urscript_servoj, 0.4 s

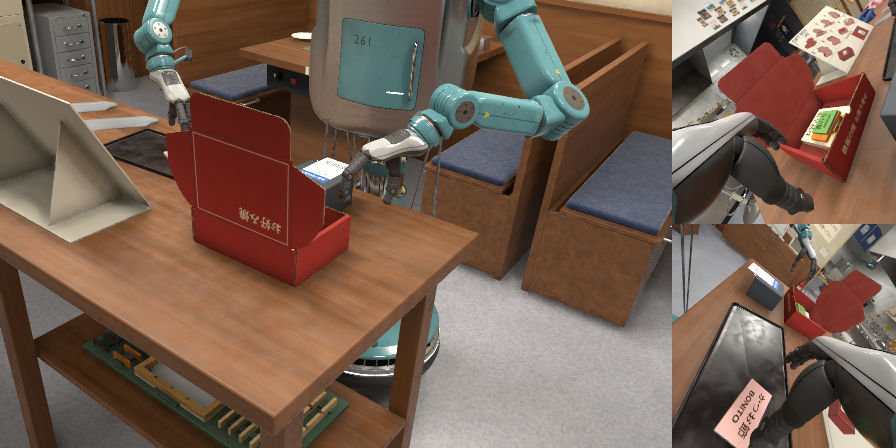R joints 16 95 -44 108 128 -32 -70, 352 -408 89, 0 1 -100, 59 81 1, 96, tips 15 -12 123, 21 105 124, 4 105 125. L joints 45 39 -45 101 53 -49 0, 548 131 132, 20 -18 -96, -71 65 -27, 80, tips 15 1 125, 21 -94 126, 4 -94 125. Torso joints 333. Base. Camera 1519 432 630, -82 -30 -48, -38 92 6
servoj([0.2721, 1.6612, -0.7684, 1.8780, 2.2310, -0.5626, -1.2197]) # right
rq_move(0) # right
set_thumb([0.015, -0.012, 0.123]) # right
set_index([0.021, 0.105, 0.124]) # right
set_middle([0.004, 0.105, 0.125]) # right
servoj([0.7772, 0.6822, -0.7897, 1.7692, 0.9310, -0.8609, 0.0086]) # left
rq_move(43) # left
set_thumb([0.015, 0.001, 0.125]) # left
set_index([0.021, -0.094, 0.126]) # left
set_middle([0.004, -0.094, 0.125]) # left
set_torso([0.333])
set_base([0.000, 0.000, 0.0000])

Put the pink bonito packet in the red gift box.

servoj([0.2540, 1.6382, -0.8060, 1.8549, 2.2455, -0.5076, -1.2486]) # right
set_index([0.021, 0.105, 0.125]) # right
servoj([0.7782, 0.6809, -0.7903, 1.7689, 0.9293, -0.8627, 0.0097]) # left
rq_move(44) # left
set_middle([0.004, -0.093, 0.125]) # left
